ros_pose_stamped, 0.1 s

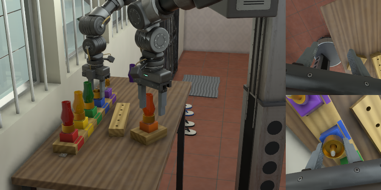R 562 -143 886, 0 0 -100, -78 63 0, 43. L 409 369 1031, 0 0 -100, 60 -80 0, 67. Base. Camera 579 1465 1511, -12 -92 -37, -99 13 -1
right_pose: {position: {x: 0.5621, y: -0.1426, z: 0.8860}, orientation: {x: 0.432, y: -0.902, z: 0.001, w: 0.001}}
right_gripper: {position: 0.0435}
left_pose: {position: {x: 0.4086, y: 0.3689, z: 1.0306}, orientation: {x: -0.949, y: -0.316, z: 0.001, w: 0.002}}
left_gripper: {position: 0.0675}
base: {forward: 0.0000, left: 0.0000, turn_left: 0.000}

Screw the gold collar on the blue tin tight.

right_pose: {position: {x: 0.5622, y: -0.1423, z: 0.8859}, orientation: {x: 0.193, y: -0.981, z: 0.000, w: 0.001}}
right_gripper: {position: 0.0336}
left_pose: {position: {x: 0.4086, y: 0.3687, z: 1.0306}, orientation: {x: -0.949, y: -0.316, z: 0.001, w: 0.002}}
